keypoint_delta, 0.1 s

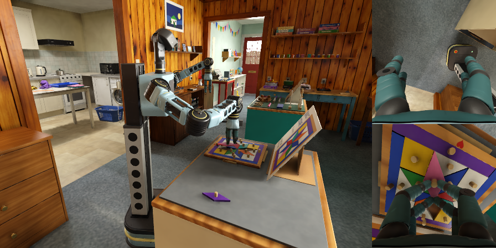R 250 434 1022, 0 100 0, 8 0 100, 7, tips 19 -11 130, 19 12 130, -19 6 128, -19 -7 128. L 177 244 1636, 0 100 0, -6 0 -100, 112, tips 19 66 131, 19 -66 131, -19 -66 131, -19 66 131. Base. Camera 504, 0 31 95, 100 0 0

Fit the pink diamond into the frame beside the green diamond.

R500507501501501504500501490t500507497i500489495m500494497r500506497 L500500500500500500500500500 B500500500
